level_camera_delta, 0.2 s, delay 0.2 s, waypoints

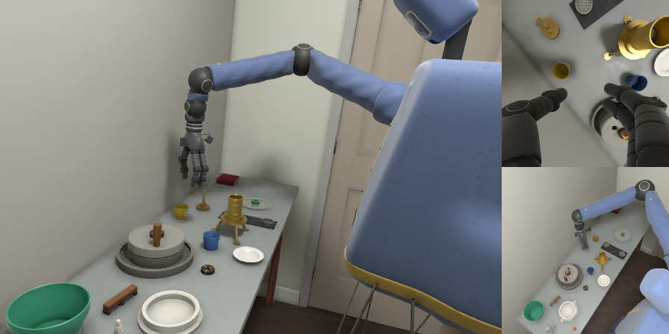R -184 380 1225, 0 100 0, 63 0 -78, 63, tips 0 -44 176, 15 42 178, -15 42 178. Base. Camera 579, 3 25 97, 99 -11 0

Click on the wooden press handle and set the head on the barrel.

R483498395499489499501t500500500i500500500m500500500 B500500501
